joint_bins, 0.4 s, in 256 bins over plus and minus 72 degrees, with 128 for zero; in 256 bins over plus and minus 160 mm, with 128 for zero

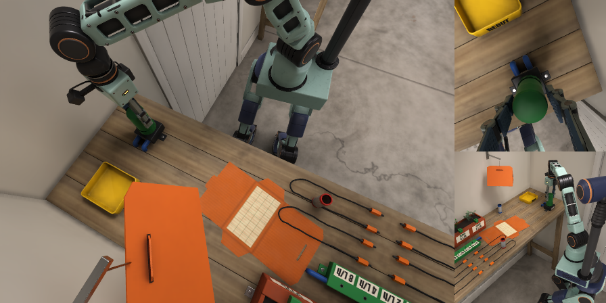R joints 31 31 -24 74 12 78 144, 410 -405 113, 1 0 -100, -34 -94 0, 60. Torso joints 222. Base. Camera 632 -39 668, -32 -13 -94, -30 95 -3

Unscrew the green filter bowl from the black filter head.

128 128 128 128 128 128 128 77 128 128 128 128
